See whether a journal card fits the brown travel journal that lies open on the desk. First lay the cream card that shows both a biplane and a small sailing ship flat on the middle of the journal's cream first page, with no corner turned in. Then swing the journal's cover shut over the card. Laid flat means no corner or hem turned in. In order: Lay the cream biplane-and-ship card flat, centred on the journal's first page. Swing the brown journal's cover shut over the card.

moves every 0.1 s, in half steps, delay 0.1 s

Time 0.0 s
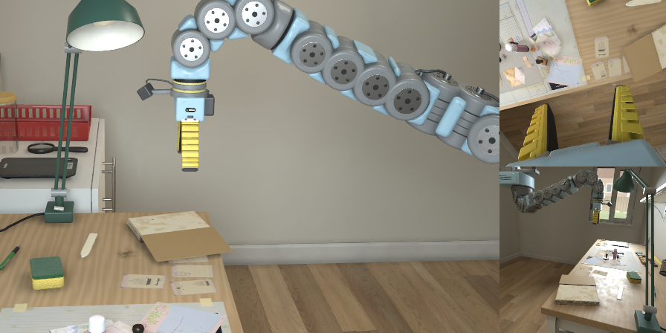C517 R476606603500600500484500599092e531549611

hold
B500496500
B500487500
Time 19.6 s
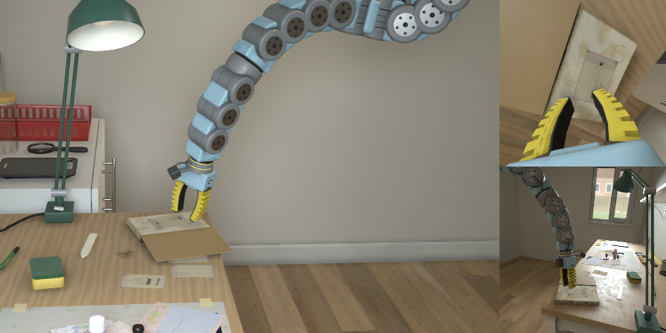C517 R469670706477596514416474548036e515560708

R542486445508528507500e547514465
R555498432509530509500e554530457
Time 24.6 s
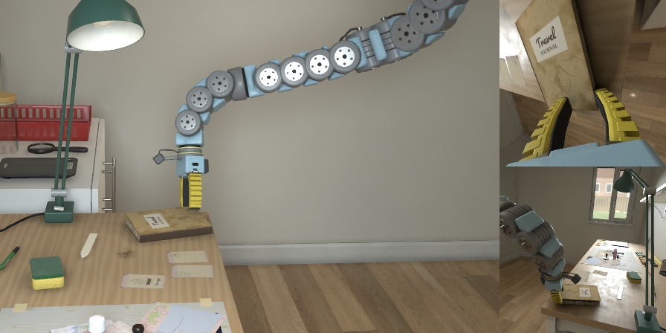C517 R470675723507590458461542582043e517593758

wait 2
R501500497
R500502496
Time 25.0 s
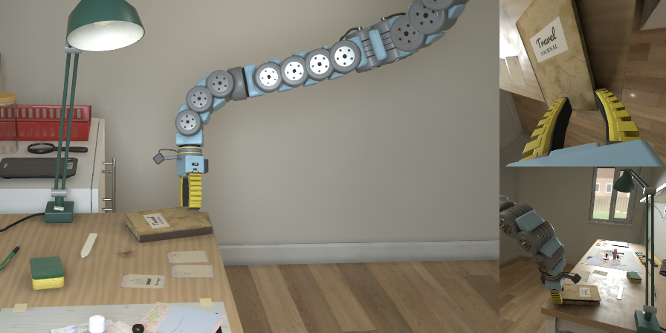C517 R470675723507590458461541582043e517593758

hold
hold
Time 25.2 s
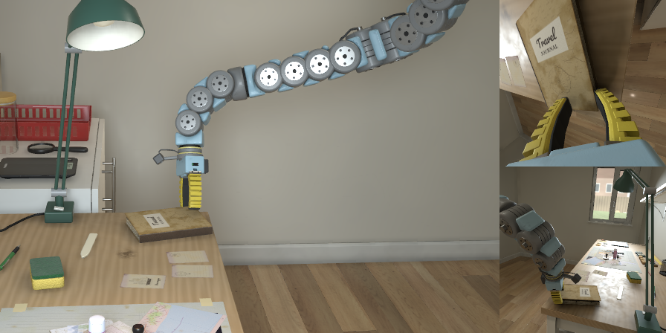C517 R470675722507590458461541582043e517593758

hold
R495494512500500500507
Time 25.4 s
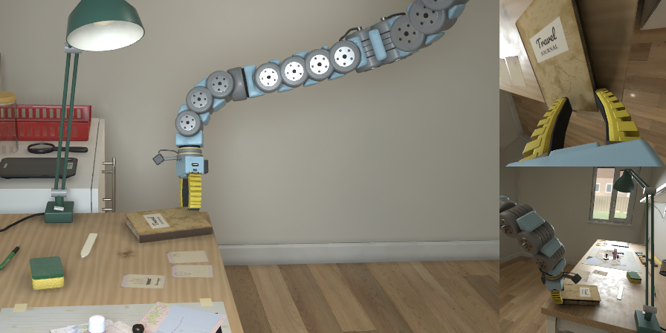C517 R470675722507590458461541582043e517593758

R490488521502500499530
R491466518510500502500
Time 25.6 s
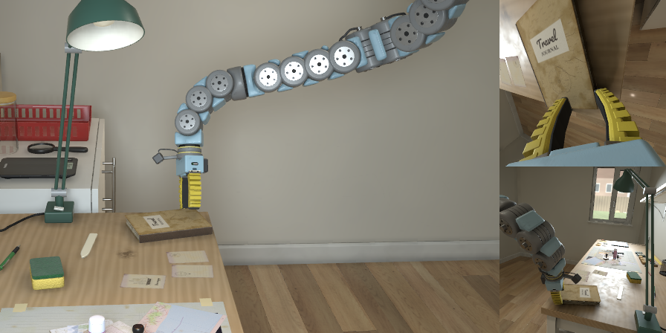C517 R469674725507591458462541583058e516592759

R495446507517498503528
R497426504522498504500
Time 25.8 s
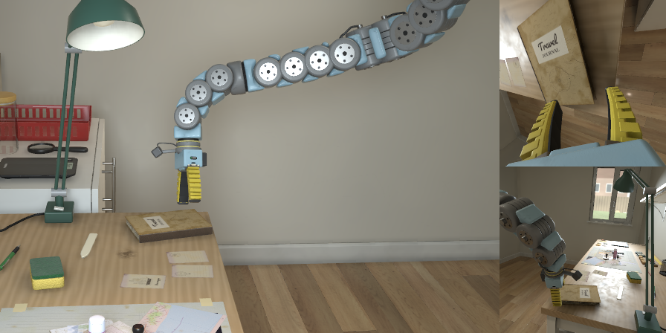C517 R469668726506593464461535585084e517586759

R497410504527498504508
R503422505526498503500
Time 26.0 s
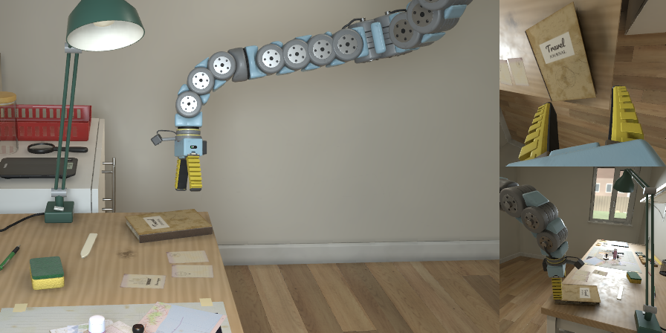C517 R468658726504596474459526588092e517575757

R501442502519498502500e495430482
R503470501511500499500
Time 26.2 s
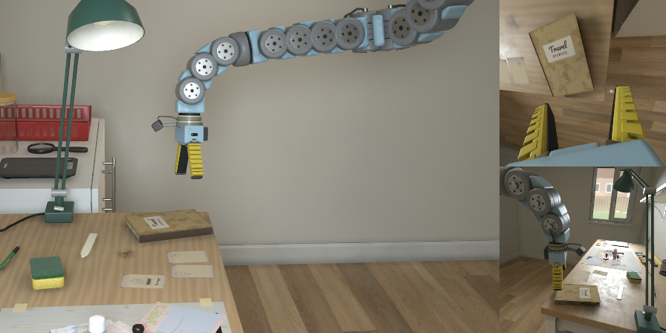C517 R468651726502598482459517589092e517566755

R499488503
hold
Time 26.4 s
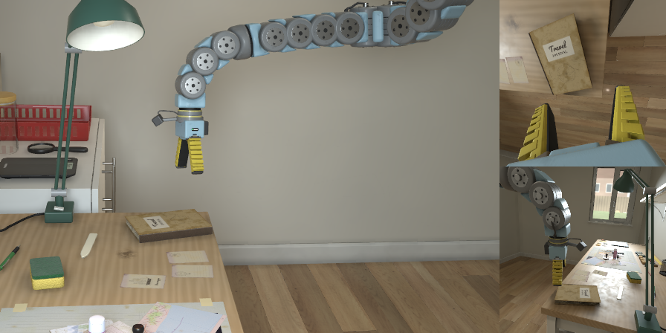C517 R468650726503599483459516590092e517565755

hold
hold
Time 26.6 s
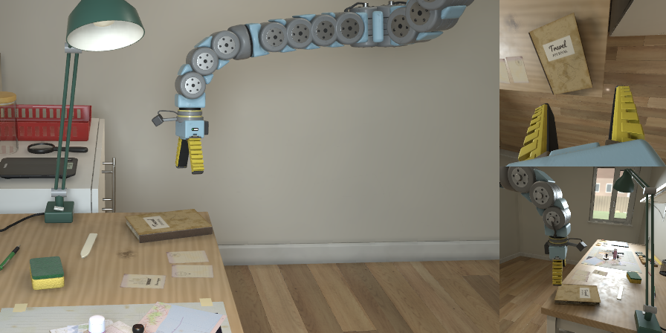C517 R468650726503598483459517590092e517565755

hold
hold
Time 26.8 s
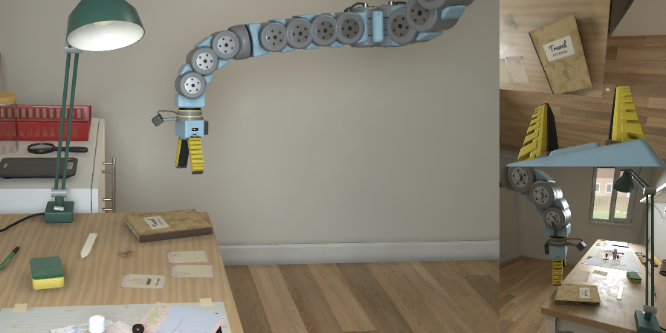C517 R468650726503598483459517590092e517565755

hold
hold
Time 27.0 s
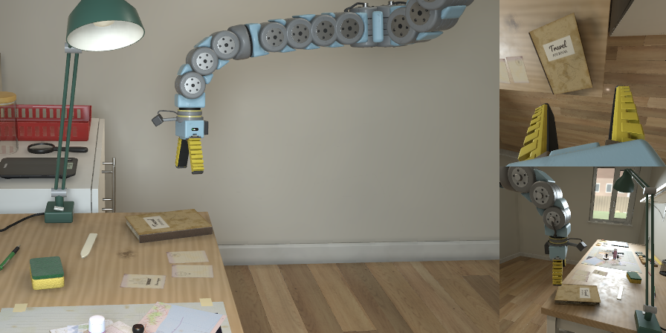C517 R468650726503598483459517590092e517565755

hold
hold
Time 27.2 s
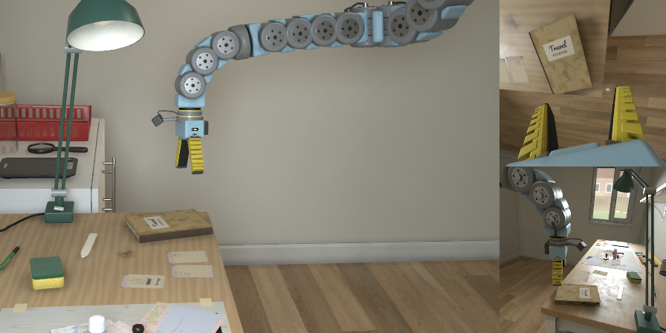C517 R468650726503598483459517590092e517565755

done
